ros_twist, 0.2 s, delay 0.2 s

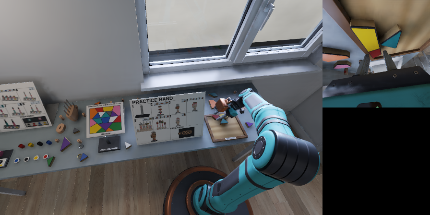R 451 -288 34, 19 58 -79, -95 31 0, 39. Camera 140 298 898, 51 -26 -82, -45 -89 1

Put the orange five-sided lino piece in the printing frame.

twist: {linear: {x: 0.000, y: 0.000, z: 0.000}, angular: {x: 0.00, y: 0.00, z: 0.00}}
gripper: {position: 0.039}
